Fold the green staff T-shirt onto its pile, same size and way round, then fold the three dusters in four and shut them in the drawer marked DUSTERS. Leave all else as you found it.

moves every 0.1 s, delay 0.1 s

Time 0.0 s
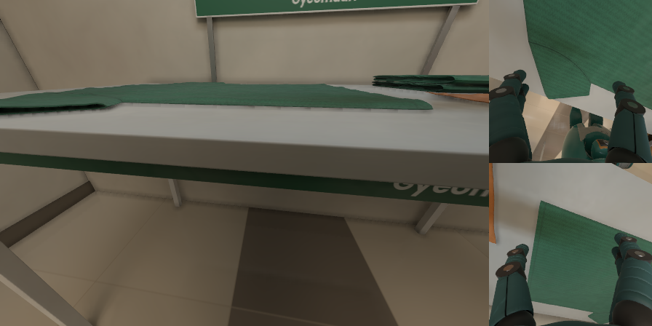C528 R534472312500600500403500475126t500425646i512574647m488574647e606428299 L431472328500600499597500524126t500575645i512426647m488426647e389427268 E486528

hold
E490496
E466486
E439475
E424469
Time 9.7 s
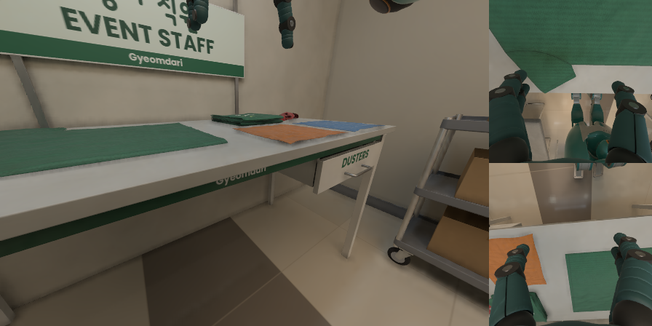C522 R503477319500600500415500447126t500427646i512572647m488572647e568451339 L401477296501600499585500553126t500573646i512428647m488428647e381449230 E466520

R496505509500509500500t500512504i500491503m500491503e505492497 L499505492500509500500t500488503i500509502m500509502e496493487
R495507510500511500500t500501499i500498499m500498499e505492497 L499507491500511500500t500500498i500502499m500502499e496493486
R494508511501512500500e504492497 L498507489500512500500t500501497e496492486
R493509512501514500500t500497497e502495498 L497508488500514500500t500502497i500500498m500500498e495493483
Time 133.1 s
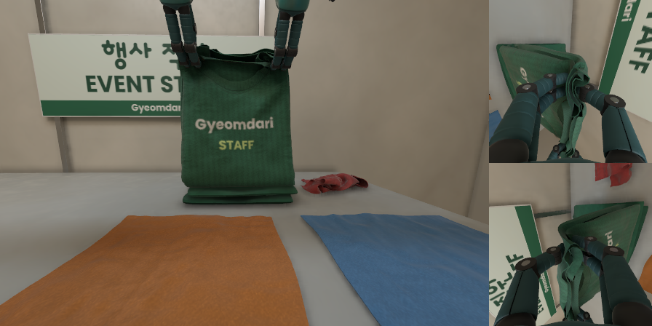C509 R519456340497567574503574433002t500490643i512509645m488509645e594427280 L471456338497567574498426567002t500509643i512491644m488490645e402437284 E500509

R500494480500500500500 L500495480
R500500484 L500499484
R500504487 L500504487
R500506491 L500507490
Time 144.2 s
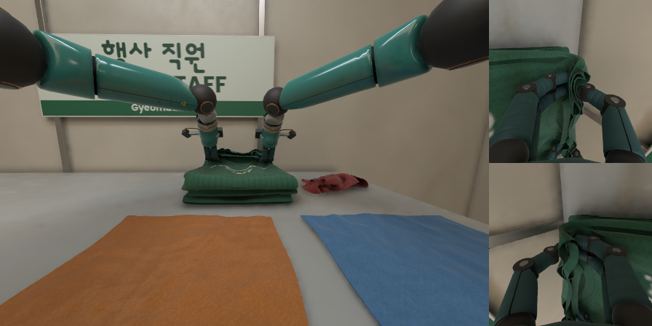C509 R519515399497567574502574433019t500481646i512517646m488517646e570465300 L471515397497567574497426567009t500513644i512488645m488487646e423472299 E500509

R500498503t500496500 L500498503t500511501i500491501m500490500
R500498503t500496500i500505500m500505500 L500498503i500493500
R499497503t500497500 L499497503501500500500t500505500i500494500m500495500
R499497504501500500500t500494500i500506500m500506500 L500497504t500505500i500493500m500495500
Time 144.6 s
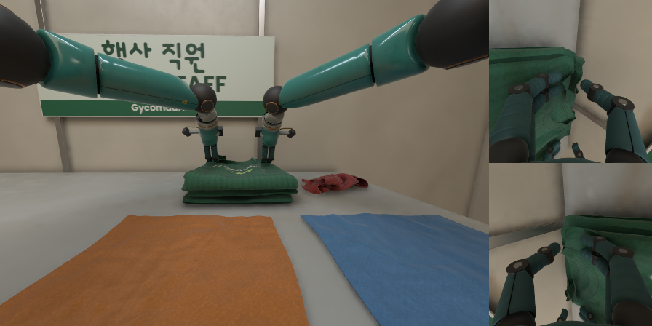C509 R519514401497567574502574433032t500475646i512524647m488524647e569465300 L471514399497567574497426567032t500526646i512477647m488476646e423472300 E500509

R500497504 L500498504m500496500
R500497505t500494500i500506500m500506500 L500497505t500506500i500494500m500494500
R500497505 L500497505501500500500m500495500
R500497506501500500500t500494500i500506500m500506500 L500496506t500506500i500494500m500494500
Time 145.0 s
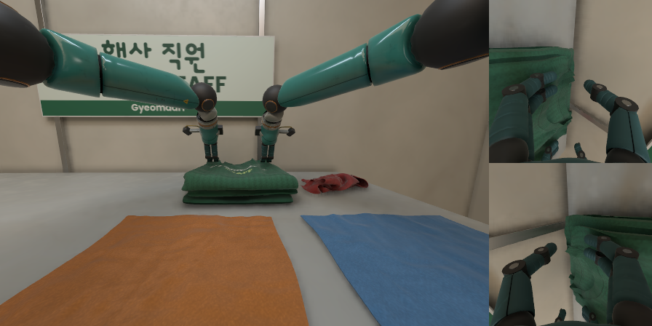C509 R519513403497566575502575434044t500469646i512530647m488530647e567465301 L471513401497566575497425566044t500531646i512470647m488470646e425471300 E500509

R500496507503500500500t500496500 L500496507503500500500
R500496509504500500500t500495500i500505500m500505500 L500496509504500500500t500505500i500495500m500495500
R500497509504500500500 L500498509504500500500
R500497510504500500500t500497500i500504500m500504500 L500497510504500500500t500503500i500496500m500496500
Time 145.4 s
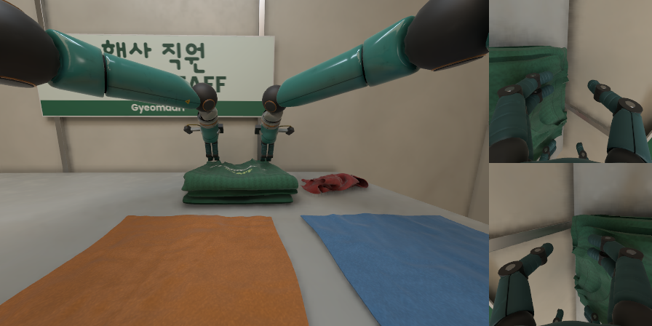C509 R519511406497563577503578437055t500463646i512535647m488535647e565466301 L471511404497563578497422563055t500537646i512465647m488465646e427472300 E500509

R500497509503500500500t500498500 L500497509503500500500t500502500
R500498507503500500500t500498500 L500497507502500500500t500502500m500497500
R500499505 L500498505502500500500
R500499504 L500499504i500499500
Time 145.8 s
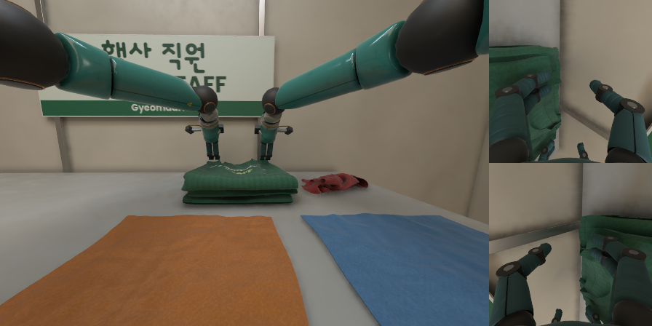C509 R519510409497559580502580441060t500461646i512538647m488538647e563467301 L471510408497560580497420560061t500539646i512462647m488462646e429472301 E500509

hold
R500500501501500500500
R500500500
hold
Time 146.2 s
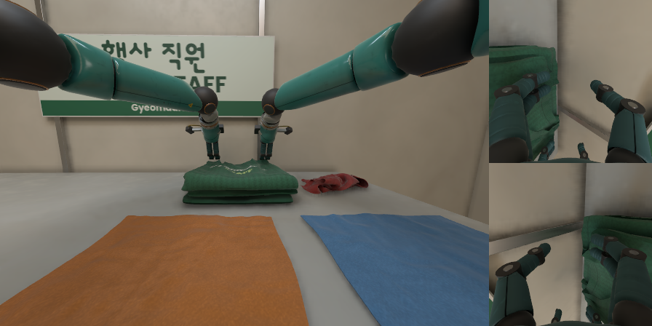C509 R519510410497559581503581441061t500460646i512538647m488538647e562468301 L471510408497559581497419559062t500540646i512461647m488461646e429472301 E500509

R501499499499501501500 L499499499
R502497497499502502500 L499497497
R503494495499503503500e506491499 L499494495499500500500
R504491493498503503500 L500492493499501500500
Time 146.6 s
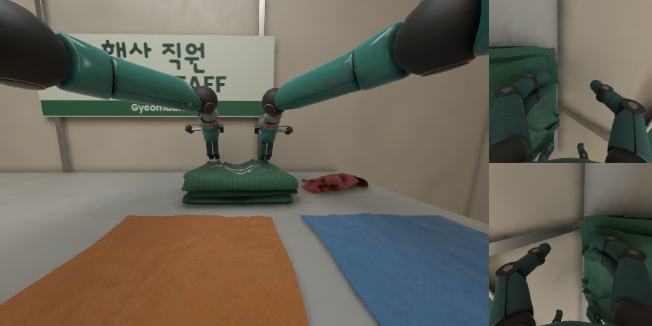C509 R520509409497559580500580441061t500460646i512538647m488538647e564466301 L471509407497559580498419559062t500540646i512461647m488461646e428471300 E500509

R505489491497504504500 L499490491498501500500
R507488490496506506500 L498489489497501500500
R508486489496507507500 L498486488497501500500e488487497
R509485486495508508500 L498486486497501500500
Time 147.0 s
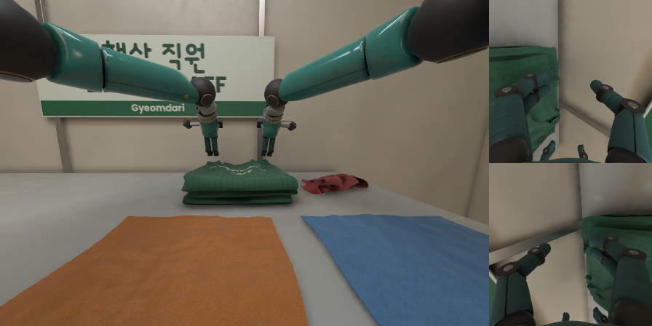C509 R522504406499563578489577437061t500460646i512538647m488538647e569462300 L470505403498562579498421562062t500540646i512461647m488461646e424468300 E500509

R510485484494508509500 L498485483497501500500i500501500m500501500
R511485484494509510500 L498483482496501500500
R512491483494511509500t500501500i500499500m500499500 L497485481496501500500t500498500i500502500
R512496483493512509500 L497486481496501500500t500494499i500504499m500504500
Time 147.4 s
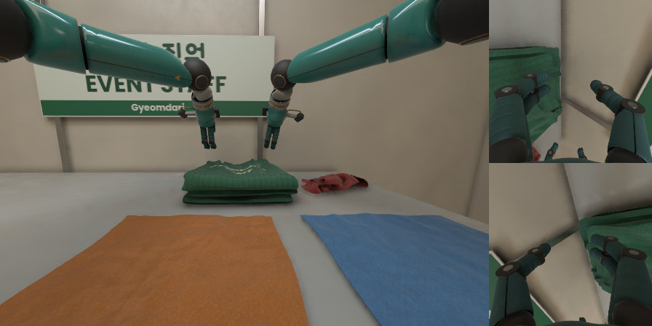C509 R527498398500569572471569434061t500460646i512538647m488538647e576457298 L469498396499566575499425566061t500540646i512462647m488461646e418462298 E500509

R512498484493512508500t500502500i500498500m500498500 L497489481495500500500t500498500i500501500m500501500
R512499484494513507500t500506499i500496499m500496499 L497488481495500500500m500501500
R512500484494514507500t500502500i500498500m500498500 L497488481496500500500i500500501m500501500
R512500484494513507500 L497489481496500500500
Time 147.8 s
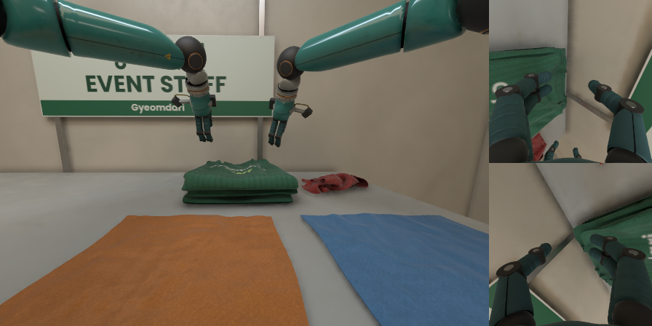C509 R532497391504576565451558436055t500464645i512536646m488536646e580455297 L468492387500570571500429570057t500537646i512463647m488463646e413458296 E500509

R512500484494513507500e509494496 L497490481496500500500t500499500i500501500
R512500484493513508500e508492496 L497490481496500500500
R512500485493513507500t500501500i500499500m500499500e507496497 L497489481496500500500t500498500i500502499m500501500
R513500485493513507500e507498498 L497490481496500500500t500494499i500505499m500504500
